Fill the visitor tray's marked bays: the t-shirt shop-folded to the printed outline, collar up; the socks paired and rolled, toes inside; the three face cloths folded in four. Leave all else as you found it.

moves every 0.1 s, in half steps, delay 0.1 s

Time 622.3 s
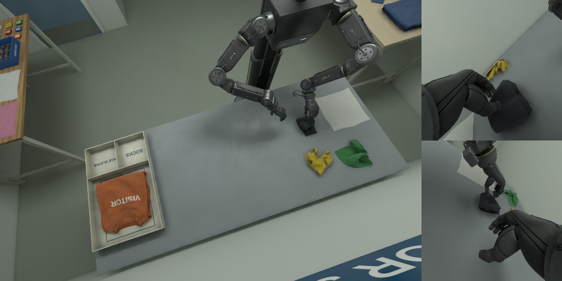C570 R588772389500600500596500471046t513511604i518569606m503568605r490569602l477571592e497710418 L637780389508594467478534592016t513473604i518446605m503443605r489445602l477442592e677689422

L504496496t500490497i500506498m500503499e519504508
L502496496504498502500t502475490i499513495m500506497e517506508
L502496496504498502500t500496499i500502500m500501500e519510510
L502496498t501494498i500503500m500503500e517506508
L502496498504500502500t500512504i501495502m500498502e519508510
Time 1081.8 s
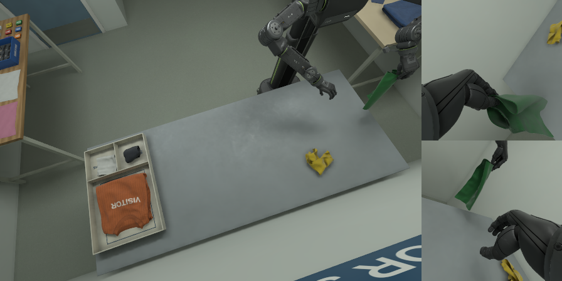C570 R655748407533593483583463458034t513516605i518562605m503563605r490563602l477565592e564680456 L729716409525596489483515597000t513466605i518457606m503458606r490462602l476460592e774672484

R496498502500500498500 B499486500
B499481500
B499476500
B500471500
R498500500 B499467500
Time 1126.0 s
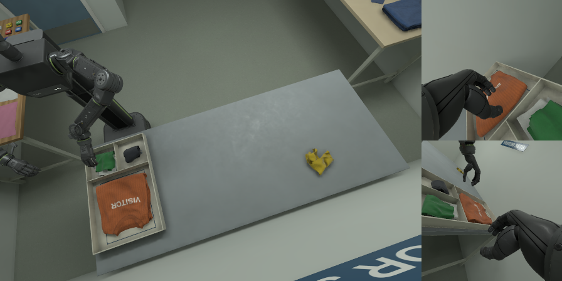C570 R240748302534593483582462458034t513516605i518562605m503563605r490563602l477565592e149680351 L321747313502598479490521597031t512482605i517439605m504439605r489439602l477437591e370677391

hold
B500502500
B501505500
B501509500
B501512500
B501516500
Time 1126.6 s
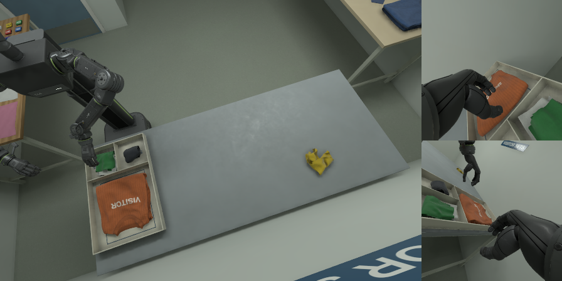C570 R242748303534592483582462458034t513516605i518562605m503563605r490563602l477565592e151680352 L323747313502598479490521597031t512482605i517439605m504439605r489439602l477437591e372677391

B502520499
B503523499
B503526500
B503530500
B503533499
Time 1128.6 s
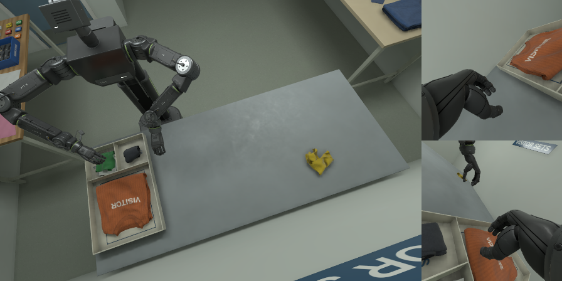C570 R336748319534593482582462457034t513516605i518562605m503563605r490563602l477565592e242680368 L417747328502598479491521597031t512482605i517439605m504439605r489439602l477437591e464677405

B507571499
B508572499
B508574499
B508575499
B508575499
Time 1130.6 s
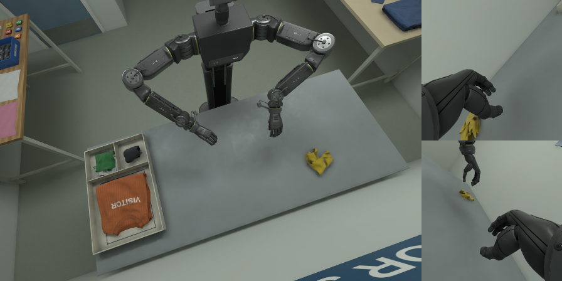C570 R491748343533593482581462455034t513516605i518562605m503563605r490563602l477565592e398680394 L572747351501598479493521598031t512482605i517439605m504439605r489439602l477437591e620677427

B507563499
B507561499
B506559499
B506557499
B506554499
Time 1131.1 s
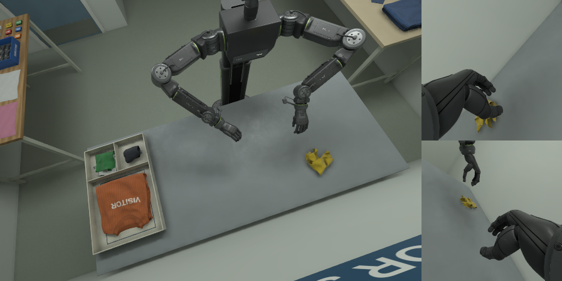C570 R523748347533593482581462455034t513516605i518562605m503563605r490563602l477565592e431680399 L605747355501598479493521598031t512482605i517439605m504439605r489439602l477437591e653677431

B505551499
B505548499
B505546499
B505543500
B504540500
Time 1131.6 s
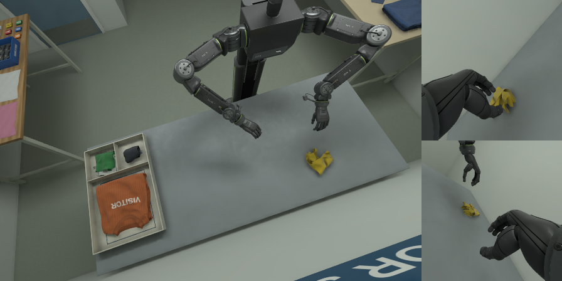C570 R549748351533593482581462455034t513516605i518562605m503563605r490563602l477565592e457680403 L630747358501598479494521598031t512482605i517439605m504439605r489439602l477437591e680677434

B504536499
B503533499
B503530500
B503527500
B502523499
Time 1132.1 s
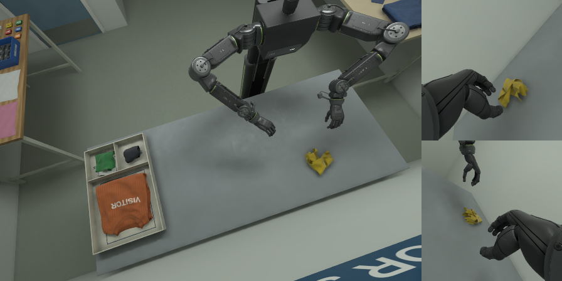C570 R566748353533593482581462455034t513516605i518562605m503563605r490563602l477565592e476680405 L647747361501598479494521598031t512482605i517439605m504439605r489439602l477437591e699677437

B502519499
B502516500
B501513500
B501509500
B501505500
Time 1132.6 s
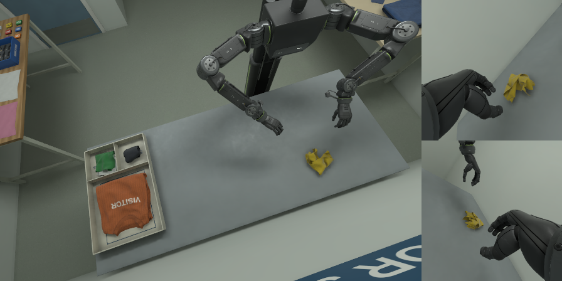C570 R576748354533593481581462454034t513516605i518562605m503563605r490563602l477565592e486680407 L657747362501598479494521598031t512482605i517439605m504439605r489439602l477437591e708677438

hold
hold
hold
hold
hold
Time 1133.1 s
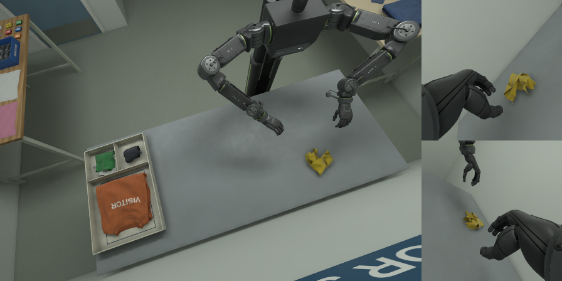C570 R576748354533593481581462454034t513516605i518562605m503563605r490563602l477565592e488680407 L658747362501598479494521598031t512482605i517439605m504439605r489439602l477437591e710677438

R516498498500502500500t500502500m500499500r500499500l500499500 L505498506
R531500493500506498500t500503500i500499500r500498500l500498500 L507498507500502500500
R551502487498508498500t500508499i500497500m500498500 L509498511
R567504481498510498500t500502500i500500501m500499500 L511498513498504500500
R578506476496512496500t500499500i500499500m500499500 L514498515498504500500
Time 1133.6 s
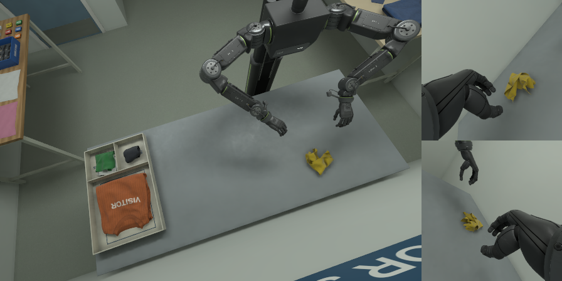C570 R581748353533592481579462453030t513519605i518561605m503562605r490562602l477563592e489685405 L659747363501598479495521598031t512482605i517439605m504439605r489439602l477437591e711677439

R586508473496516496500 L516498517498506500500
R588510473496516496500 L520498516
R588514471496516496500 L520496516498506500500
R588516471496516496500 L520496516
R586520472495516494500e579554466 L518496518498506500500
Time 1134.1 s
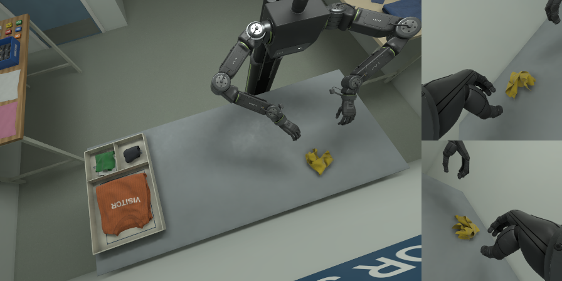C570 R601751346532591475573459445030t513518605i518560605m503561605r490561602l477563592e501699397 L663747366500597477499523597031t512482605i517439605m504439605r489439602l477437591e714678444

R583522470495516494500e581550470 L520496516
R579522470496516496500e584546474 L520496516498506500500
R577524468496516496500 L519496514498506500500
R575524468496516496500 L520496516498506500500
R573530469496516496500 L519496514498506500500e513512529
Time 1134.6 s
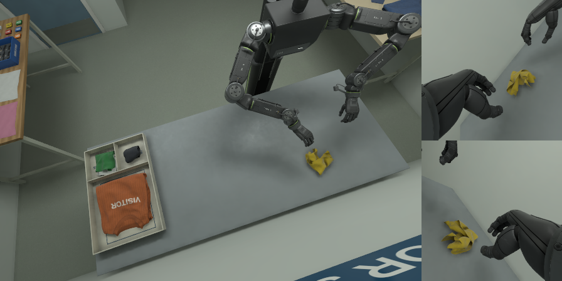C570 R619756339532590469564456437030t513518605i518560605m503561605r490561602l477563592e518709391 L667746369499597476503524597031t512482605i517439605m504439605r489439602l477437591e717678450

R571534469494518497500 L521496514498508500500
R569540467494520497500 L521496514498510500500
R569546469494520497500 L523496514496512500500
R567552467494518497500 L523496514496510500500
R563556468494518497500 L523496514496510500500
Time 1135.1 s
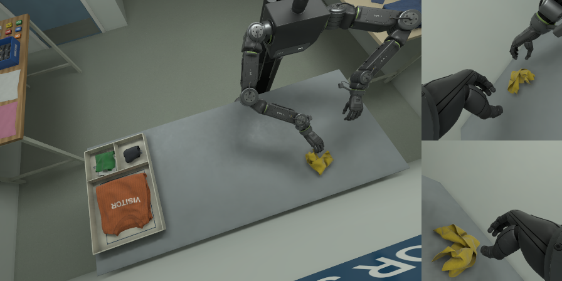C570 R633763332530588463555453431030t513518605i518560605m503561605r490561602l477563592e537721391 L671746371497597475509525596031t512482605i517439605m504439605r489439602l477437591e720680458

R557558468494518499500 L521494512498510500500e509510529
R549556471494516499500 L519494510498510500500
R540546478496514498500 L515496509498508500500
R530536483496510498500 L511496507
R517520490 L507498505
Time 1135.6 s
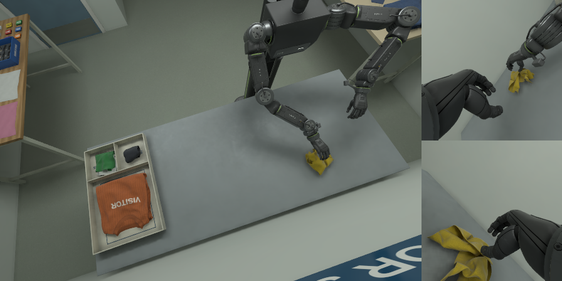C570 R646777324526586457544449426030t513518605i518560605m503561605r490561602l477563592e560728397 L677745374495596473516528595031t512482605i517439605m504439605r489439602l477437591e722681465

L500498504500502500500
hold
R498498502
hold
hold
hold
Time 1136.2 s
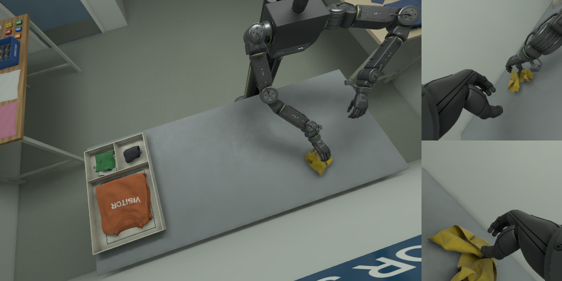C570 R648779323526586455543449426030t513518605i518560605m503561605r490561602l477563592e566729399 L677745374495596473517528595031t512482605i517439605m504439605r489439602l477437591e723681466

R496496502
L496498500
hold
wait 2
R496498502
R495498507 B502500500
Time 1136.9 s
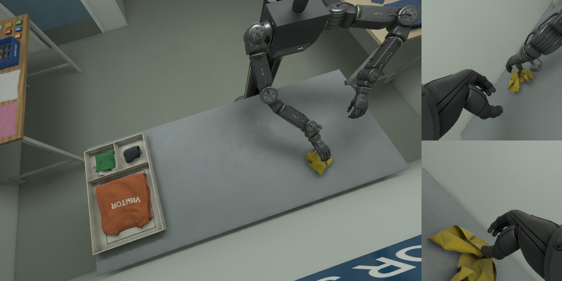C570 R648778323525586455543449426030t513518605i518560605m503561605r490561602l477563592e566729399 L677745374495596473517528595031t512482605i517439605m504439605r489439602l477437591e722681466

R493498513e494498499 B505500500
R494498517e488500499 B508500500
R492500521e482504500 B511500500
R493500529e476510500 B513500500
R491500533 B514500500
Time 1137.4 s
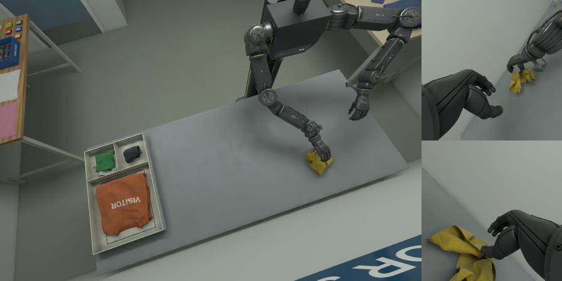C570 R648778323526586455543448426030t513518605i518560605m503561605r490561602l477563592e564729396 L678745370494596473517528595031t512482605i517439605m504439605r489439602l477437591e723681463

R489498533 B514500500
R491496531 B513500500
R491498529 B511500500
R492498525 B509500500
R494498519 B506500500
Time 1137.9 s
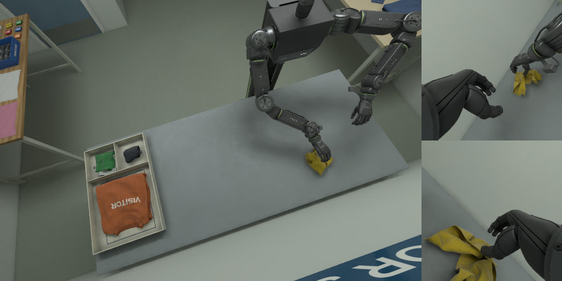C570 R648779322525586455543449426030t513518605i518560605m503561605r490561602l477563592e560732390 L680745363494596473517528595031t512482605i517439605m504439605r489439602l477437591e725681456

hold
hold
hold
hold
hold
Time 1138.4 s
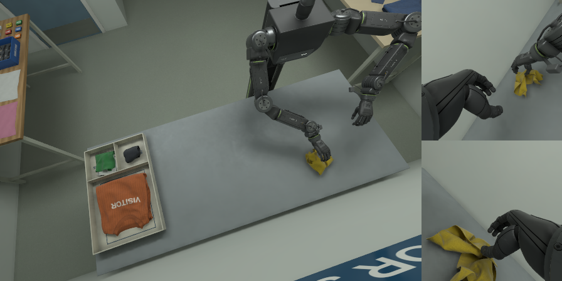C570 R648778323525586455543448426030t513518605i518560605m503561605r490561602l477563592e559733389 L680745363495596473517528595031t512482605i517439605m504439605r489439602l477437591e725681455

hold
R496504500
R496510500
R496516500
R496520498
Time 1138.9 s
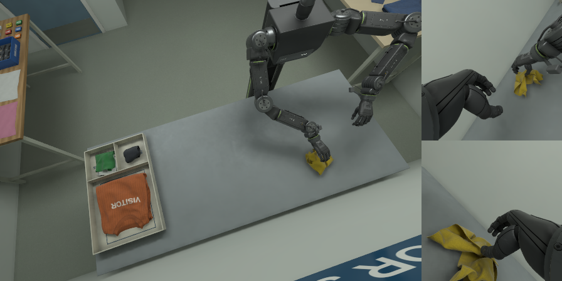C570 R648780323526586455543449426030t513518605i518560605m503561605r490561602l477563592e559733389 L680745363495596473517528595031t512482605i517439605m504439605r489439602l477437591e725681455

R495524494
R497524490
R501520486
R504516482
R506510475
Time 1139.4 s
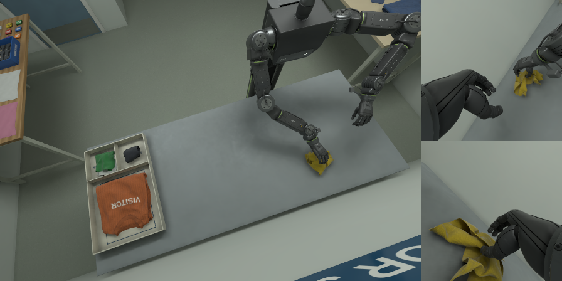C570 R648785321526586455543449426030t513518605i518560605m503561605r490561602l477563592e562734391 L680745363495596473517528595031t512482605i517439605m504439605r489439602l477437591e725681455

R505502473
R502496476
R500490480
R497482486
R495476492
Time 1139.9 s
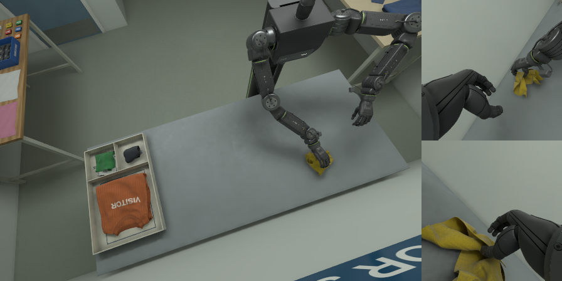C570 R649785315526586455543449426030t513518605i518560605m503561605r490561602l477563592e568732391 L680745363495596473517528595031t512482605i517439605m504439605r489439602l477437591e725681455

R494474497
R494478499
R494486499
R496492500
hold
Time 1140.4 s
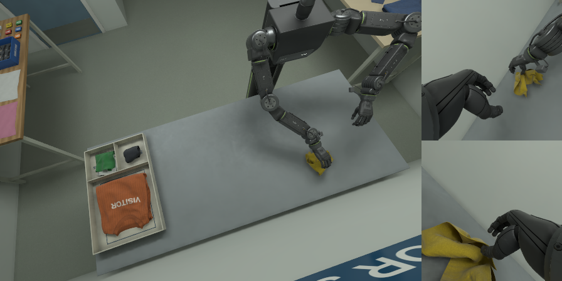C570 R648781314525586455543449426030t513518605i518560605m503561605r490561602l477563592e566731389 L680745363495596473517528595031t512482605i517439605m504439605r489439602l477437591e725681455

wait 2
R494498501
R492498499
R488500497
R485500495
R481500494
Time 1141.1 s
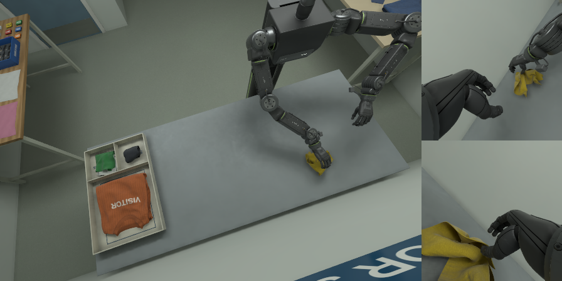C570 R648781313526586455543449426030t513518605i518560605m503561605r490561602l477563592e566731388 L680745363495596473517528595031t512482605i517439605m504439605r489439602l477437591e725681455

R479498492
R479498494
R481498494
R485498495
R488498497
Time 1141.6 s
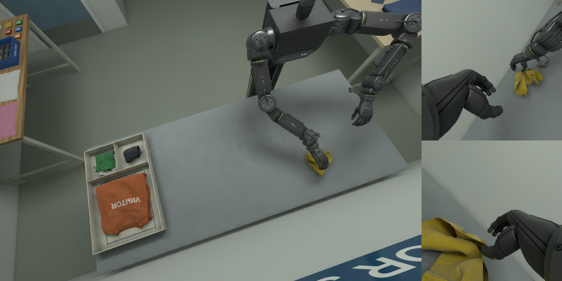C570 R644781312526586455543448426030t513518605i518560605m503561605r490561602l477563592e563731388 L680745363495596473517528595031t512482605i517439605m504439605r489439602l477437591e725681455

hold
hold
hold
hold
hold
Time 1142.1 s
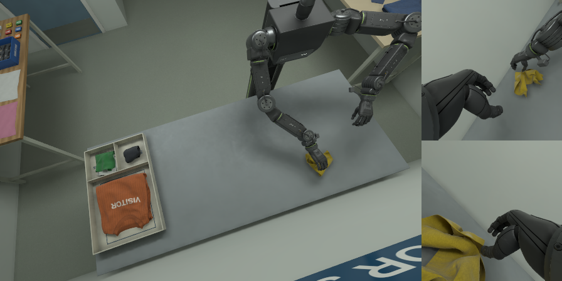C570 R643781311525586455543449426030t513518605i518560605m503561605r490561602l477563592e562731388 L680745363495596473517528595031t512482605i517439605m504439605r489439602l477437591e725681455

hold
R496504502
R494510503
R494514503
R494514503e510500503
R496510502e508498501
Re506496499
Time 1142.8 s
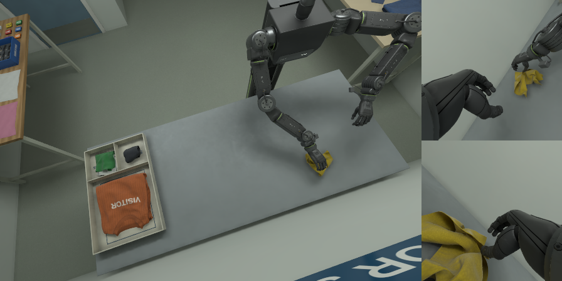C570 R642784311526586455543449426030t513518605i518560605m503561605r490561602l477563592e563732388 L680745363495596473517528595031t512482605i517439605m504439605r489439602l477437591e725681455

hold
hold
hold
R496500504t500505500i500496500m500495500r500495500l500495500
hold
R494502505t500505500i500496500m500495500r500495500l500495500
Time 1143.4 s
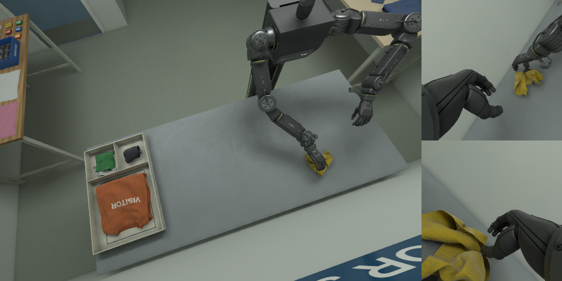C570 R642785311526586455543448426028t513519605i518560605m503560605r490560602l477562592e563731388 L680745363495596473517528595031t512482605i517439605m504439605r489439602l477437591e725681455

R494502505t500504500i500496500m500495500r500495500l500495500
R494502505t500504500i500496500m500495500r500495500l500495500
R494502505t500504500i500496500m500495500r500495500l500495500
R494502505t500504500i500496500m500495500r500495500l500495500
R495504507t500504500i500496500m500495500r500495500l500495500
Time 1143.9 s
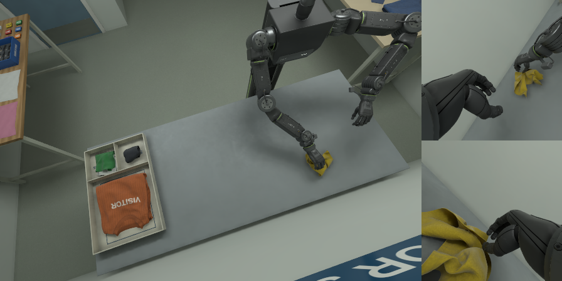C570 R642786312525586455543449426014t513526605i518553605m503552605r490552602l477554592e562732389 L680745363495596473517528595031t512482605i517439605m504439605r489439602l477437591e725681455

Rt500505500i500496500m500495500r500495500l500495500
R497502506t500505500i500495500m500494500r500495500l500495500
R496500504t500505500i500495500m500494500r500495500l500495500
Rt500505500i500495500m500494500r500494500l500495500
Rt500505500i500495500m500494500r500494500l500495500
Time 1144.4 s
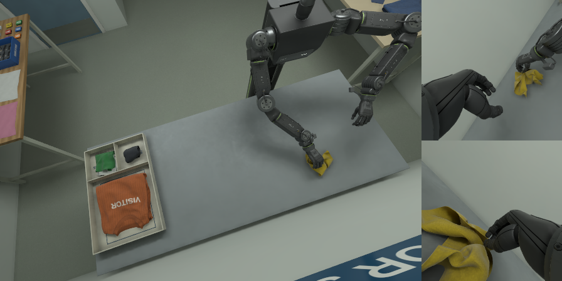C570 R641787313525586455543448426000t513533605i518547605m503544606r490545602l477546592e562733389 L680745363495596473517528595031t512482605i517439605m504439605r489439602l477437591e725681455

Rt499506499i500494499l500495500
Rt499507499i500493498m500497499
Ri500496499
Rt501510497i499494498m500497498
Rt501513495i499493497m501496498r500499500
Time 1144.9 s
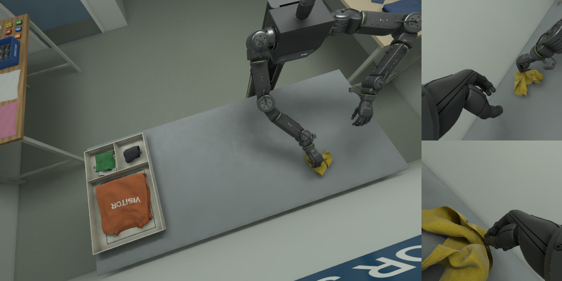C570 R641787313525586455543449426000t512535606i518544606m503539606r489539602l476540592e562733389 L680745363495596473517528595031t512482605i517439605m504439605r489439602l477437591e725681455

Rt501513496i499491497
hold
Rm500496498
Rt501510496
Rt501511496
Ri498493497
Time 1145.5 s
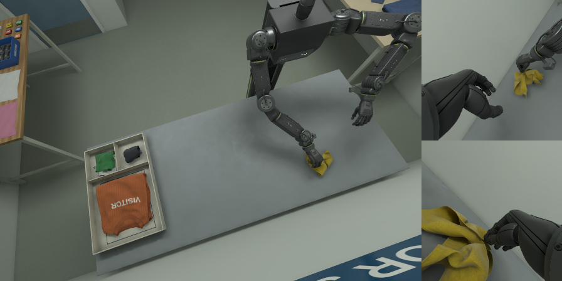C570 R641787313526586455543449426000t512539605i519542605m503539606r489538602l476540592e562733389 L680745363495596473517528595031t512482605i517439605m504439605r489439602l477437591e725681455

R498496502
R496488502
R496480504
R496474504
R496470504i499492497
R496470502
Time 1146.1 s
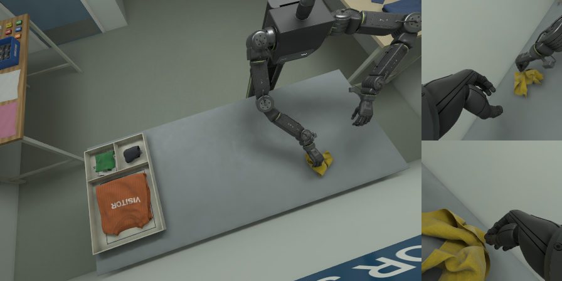C570 R641784313526586455543449426000t511539605i518543606m503540606r489538602l476540592e560732388 L680745363494596473517528595031t512482605i517439605m504439605r489439602l477437591e725681455

R496472504
R496482502
Rt501498500i499499500m500502499r500504500l500504500
R498496502
hold
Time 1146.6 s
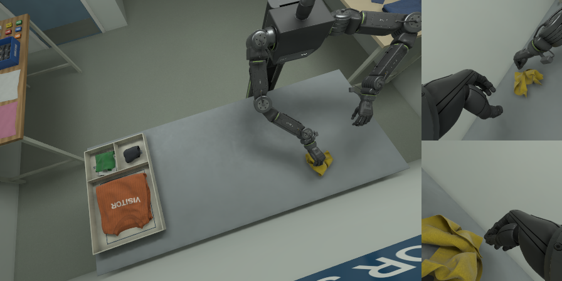C570 R641780313525586455543449426000t511539605i518543606m503540606r489538602l476540592e557731387 L680745363494596473517528595031t512482605i517439605m504439605r489439602l477437591e725681455

Rt501501499i500498499
Rt501502499i500497499
hold
Rt501503499m500499500
Rt501502499
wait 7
Ri500498499
hold
hold
hold
Rm501499499
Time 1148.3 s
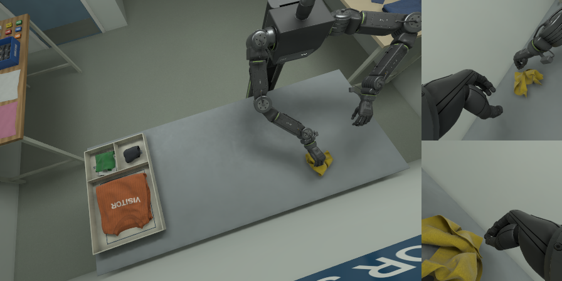C570 R641779313526586455543449426000t512537604i519543606m503541605r489542602l476544592e557731387 L680745363495596473517528595031t512482605i517439605m504439605r489439602l477437591e725681455

hold
Rt500503498
hold
R492494501502500498500t500500499i501500500m500501500r500502500l500502500 L494502497498500500500
R486488501504498498500t500492500i501507501m499508500r500508500l499507500 L487508489496498500500
R476482500506496497500t500484501i501514502m499514501r500514501l500512500 L480516476494496501500
R468476499508494495500t499483501i501515500m500512500r500511500l501514500 L473524467492492501500
R462470498510492495500i499510499m500510500r500508499l501508500 L466532459490492501500
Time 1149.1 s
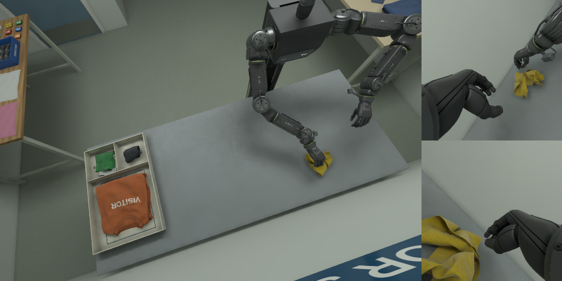C570 R639778313527586457543449425005t512531603i520549606m503548605r489549603l476550592e554730386 L679746361495596471516529594031t512482605i517439605m504439605r489439602l477437591e725682452

R458468498512492495500t500495500r500505499l501505500 L461536454488490501500
R456468500514490495500 L457538450486490501500
R456468502513490493500t501500500i499500500l500502500e446458477 L455540450486490501500
R458472502515490492500 L453542450486490501500
R458476502515492492500t501501501i499499500 L451540451488492499500
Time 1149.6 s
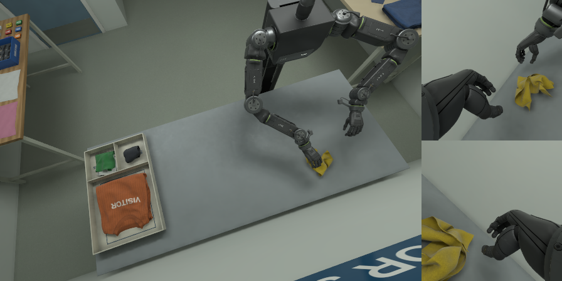C570 R631772313533588466546454424026t512520604i519559605m503558605r489558602l477559592e542724381 L671754350496593463509537592031t512482605i517439605m504439605r489439602l477437591e720692440

R460478504516494494500 L449540449490492499500e454546436
R460480504516494494500 L447540449490494499500e447544435
R462480506516494494500 L443538449490494501500
R464482506515494492500 L443538451490496501500
R467484507515494492500 L447540453490496499500
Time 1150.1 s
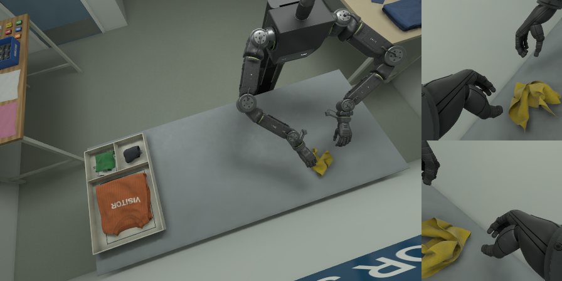C570 R623768314538590477548460422024t512521605i518558606m503558605r489558602l477560592e532715378 L661763339498590457505543590031t512482605i517439605m504439605r489439602l477437591e710702427

R469484507515494492500 L451542455490496499500
R471486509516494494500 L459546456490494499500
R475486509516494494500 L470548457492494501500e439546468
R477488506516494494500 L480552462494496501500e443540473
R480490506515494492500 L489552465
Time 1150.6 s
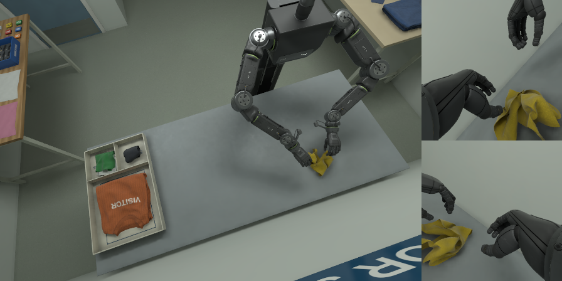C570 R616764315544589491550467420024t513521605i518558605m503558605r489558602l477560592e526706376 L650773327500587450501550587031t512482605i517439605m504439605r489439602l477437591e698714419

R484490504511496493500 L495550472
R488492505510498495500 L500540478
R494494505 L501528486
hold
R500498504502500500500
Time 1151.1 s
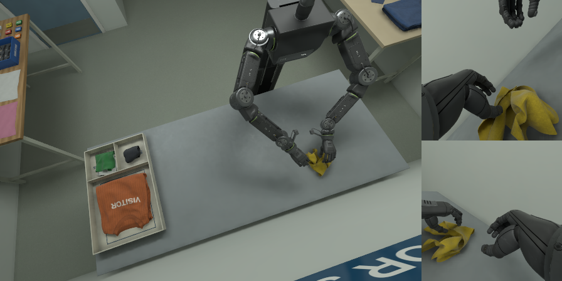C570 R613762316548588499551472419024t513521605i518558605m503558605r489558602l477560592e526698374 L648783320500586449500551586031t512482605i517439605m504439605r489439602l477437591e689720415

R500498504
hold
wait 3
R502500504 L502498502
hold
hold
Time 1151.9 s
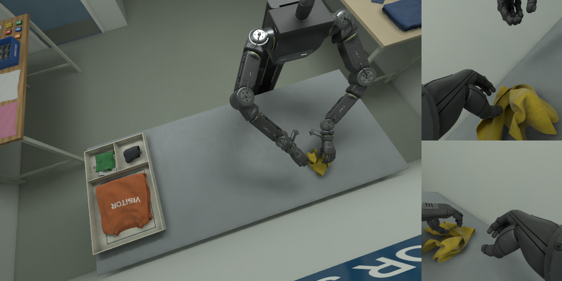C570 R613763316548588500551473418024t513521605i518558605m503558605r489558602l477560592e526697374 L649784320500586449500551586031t512482605i517439605m504439605r489439602l477437591e688721415

hold
L500500500
L500504496
L499508492
L501508488
L502506484
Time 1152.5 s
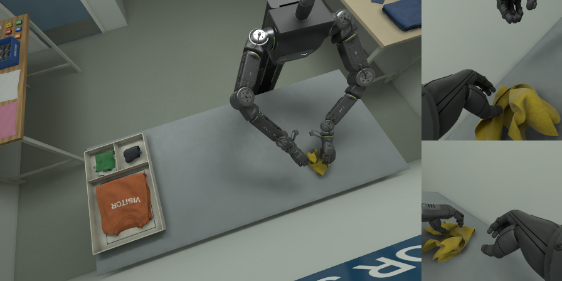C570 R613763316548588500551473418024t513521605i518558605m503558605r489558602l477560592e526697374 L649785319500586449500551586031t512482605i517439605m504439605r489439602l477437591e687721415

L502502480
L502498480
L502496482
L501494486
L501492490
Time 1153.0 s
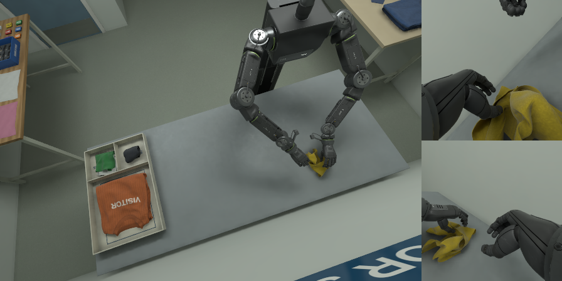C570 R613763316548588500551473418024t513521605i518558605m503558605r489558602l477560592e526697374 L649786314500586449500551586031t512482605i517439605m504439605r489439602l477437591e683722413

hold
hold
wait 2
L500496498
L501494492
L501494490
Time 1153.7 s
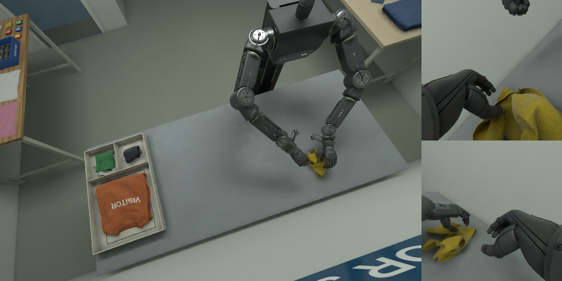C570 R613763316548588500551473418024t513521605i518558605m503558605r489558602l477560592e526697374 L649785313500586449500551586031t512482605i517439605m504439605r489439602l477437591e682722412

L501494490
hold
L502496498
hold
hold
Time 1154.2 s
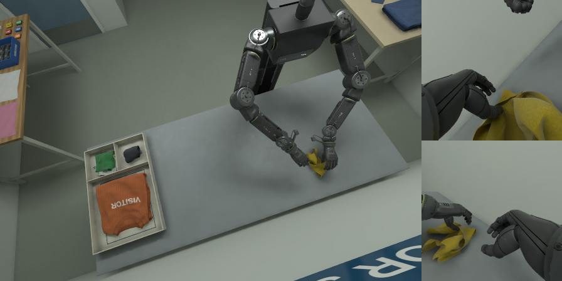C570 R613763316548588500551473418024t513521605i518558605m503558605r489558602l477560592e526697374 L649784311500586449500551586031t512482605i517439605m504439605r489439602l477437591e680721411

hold
L501500506t500495500i501506500m500504501r500505500l500506500
L501500508
L501502510t500495500i500506500m500504500r500505500e500498498
L501502510t500495500i500506500m500506500r500505500l500505500
L501504510t500495500i500506500m500506500r500505500l500504500
